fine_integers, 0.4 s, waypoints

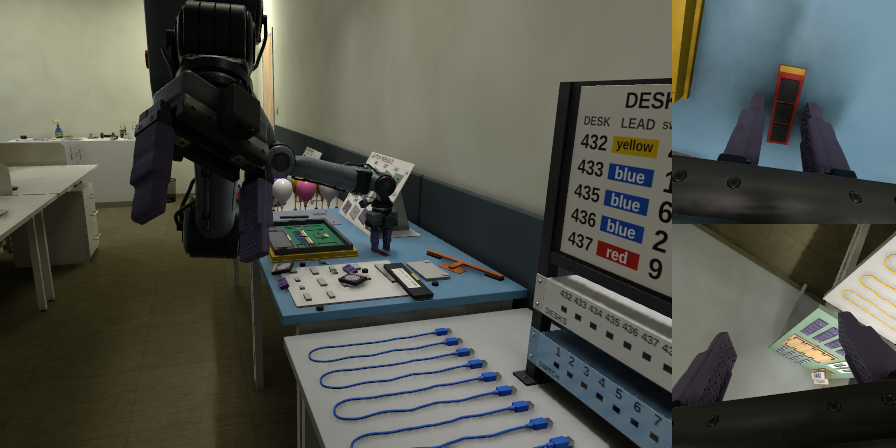R -14 -706 389, -10 -67 -74, 75 43 -49, 94. L 544 335 18, 0 1 -100, 98 21 0, 34. Base. Camera -19 -1100 490, 27 93 -25, 96 -27 1
-1350,-70619,38892,11952,24727,-10173,9400,54354,33467,1818,-19698,-24422,-82,3414,0,0,0

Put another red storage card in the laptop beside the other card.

-1362,-70636,38910,11950,24725,-10174,9400,54329,33499,1305,-19693,-24434,-97,3414,-3,14,0
